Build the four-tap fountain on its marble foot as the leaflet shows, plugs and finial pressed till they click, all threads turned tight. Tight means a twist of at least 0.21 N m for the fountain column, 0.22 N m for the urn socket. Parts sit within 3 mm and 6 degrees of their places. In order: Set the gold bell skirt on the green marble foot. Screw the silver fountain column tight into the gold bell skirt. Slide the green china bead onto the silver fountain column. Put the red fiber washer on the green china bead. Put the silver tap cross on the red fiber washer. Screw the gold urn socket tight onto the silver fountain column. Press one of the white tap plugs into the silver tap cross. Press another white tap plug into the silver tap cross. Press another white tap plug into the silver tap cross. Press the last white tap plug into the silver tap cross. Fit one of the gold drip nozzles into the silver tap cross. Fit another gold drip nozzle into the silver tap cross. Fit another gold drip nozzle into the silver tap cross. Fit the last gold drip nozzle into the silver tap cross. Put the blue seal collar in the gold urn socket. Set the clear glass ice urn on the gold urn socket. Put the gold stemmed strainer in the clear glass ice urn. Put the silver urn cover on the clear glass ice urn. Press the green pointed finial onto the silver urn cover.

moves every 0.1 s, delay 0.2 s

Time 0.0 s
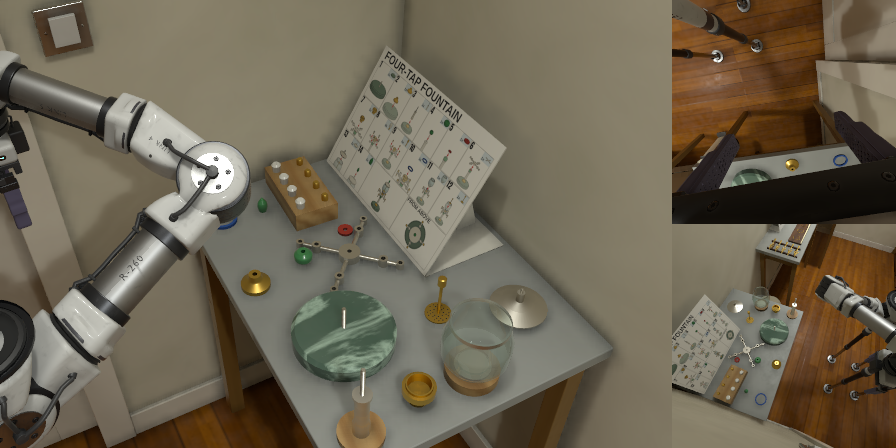C542 R377682462500600500448500586110e459652436

hold
R500498500
R500491500e500491500
R500483500e500483500
R500477500e500478500
R500474500e499476500
R500475500e499476500
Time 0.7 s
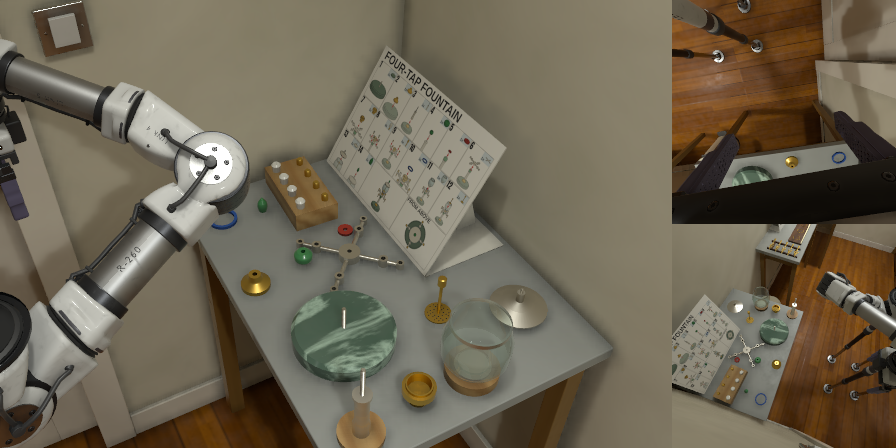C542 R377677462500600500448500586110e459648436

R500478500e500478500
R500479500e500479500
R500480500e500479500
R500482500e501480500
R500488500e501484500
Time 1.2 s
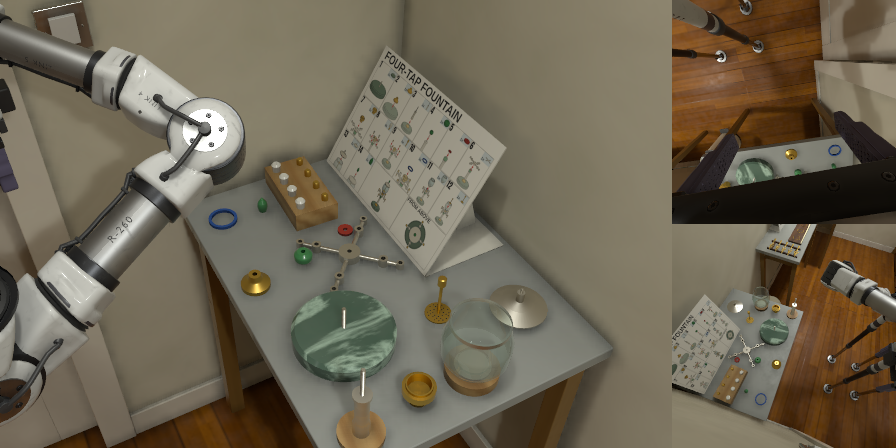C542 R377664462500600500448500586110e459636436

Re501493500
hold
R500499500
hold
hold
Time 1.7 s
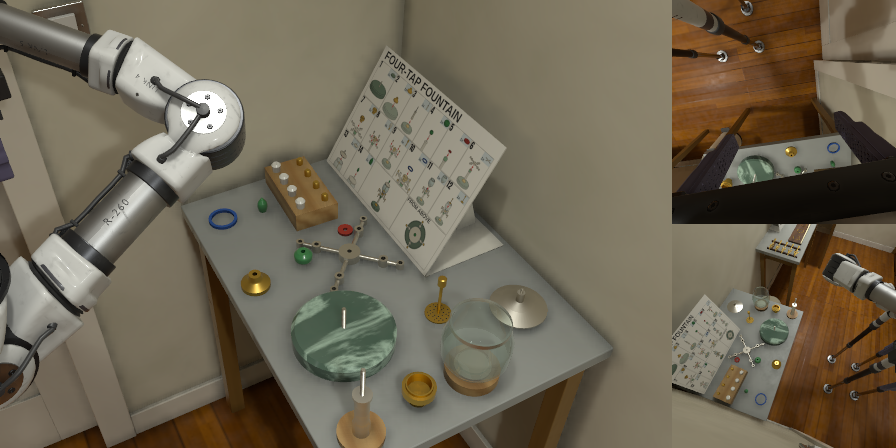C542 R377660462500600500448500586110e459629436

R509510504500500500463
R520522509
R532534514e524511479
R539541516e528515474
R542544517e527524476
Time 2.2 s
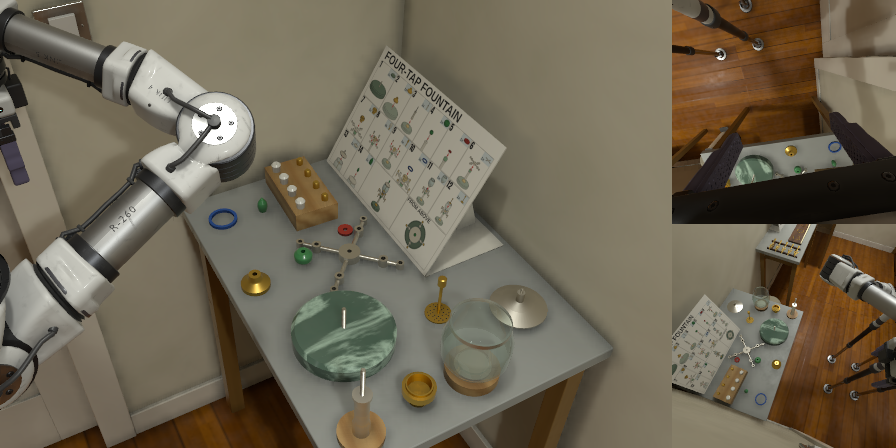C542 R383666464500600500448500585093e462633434

R542546518e523516474
R543547519e520513474
R544546518
R543546518
R543546518
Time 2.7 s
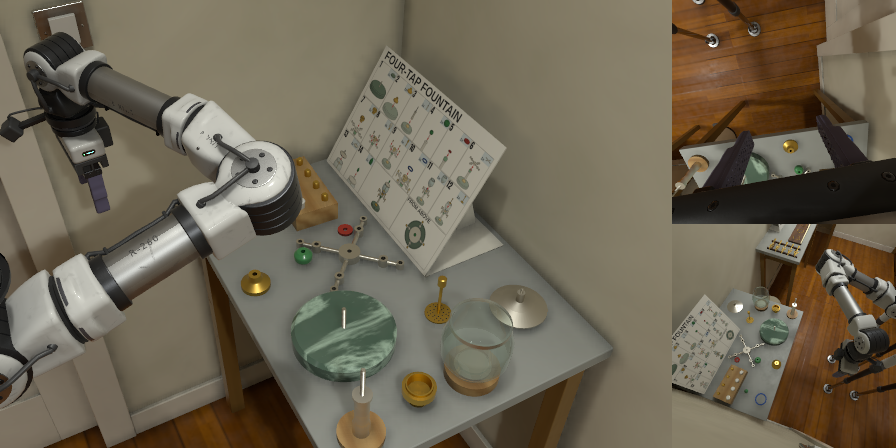C542 R405691474500600499448500585073e476641421

R543546518
R543546518
R543546518
R543546518
R543546518
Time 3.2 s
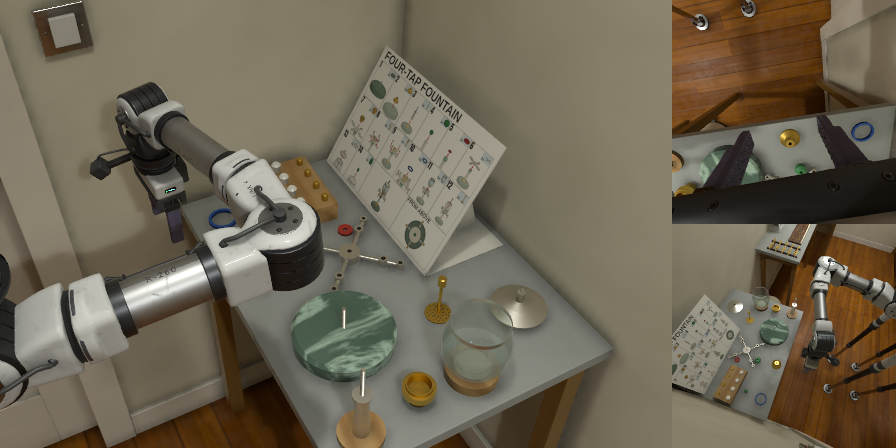C542 R428716484499600500448500585073e482656412

R543546518
R542546518
R540545518
R530540514500500499500
R519532509
